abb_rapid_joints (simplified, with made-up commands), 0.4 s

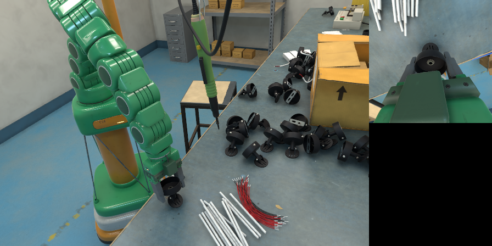R joints -32 14 16 22 -32 13 3, 689 211 46, 13 7 -99, 48 -88 0, 65. Camera 1276 186 663, -82 13 -56, 24 96 -12
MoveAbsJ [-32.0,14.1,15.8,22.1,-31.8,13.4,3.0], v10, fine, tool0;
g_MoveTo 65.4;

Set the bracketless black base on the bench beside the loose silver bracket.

MoveAbsJ [-31.8,14.4,15.7,22.2,-31.8,13.0,3.0], v30, fine, tool0;
g_MoveTo 55.6;
